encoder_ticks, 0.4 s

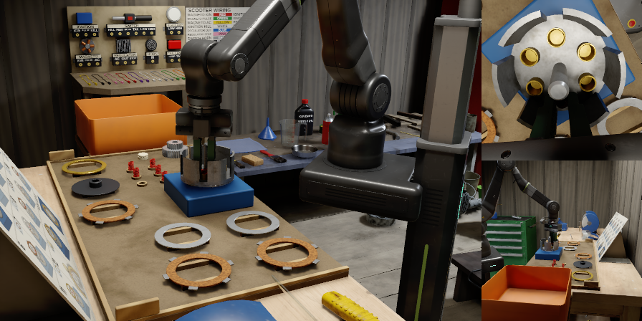R joints -71 36 91 0 53 -40, 275 425 979, 0 0 -100, -94 -35 0, 14. Torso joints 500. Base. Camera -251 1359 1357, 41 -86 -32, -90 -43 2
1241,2456,3081,2047,2655,1596,14,500,0,0,2048

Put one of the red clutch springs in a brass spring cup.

1240,2455,3081,2047,2655,1597,29,500,0,0,2048
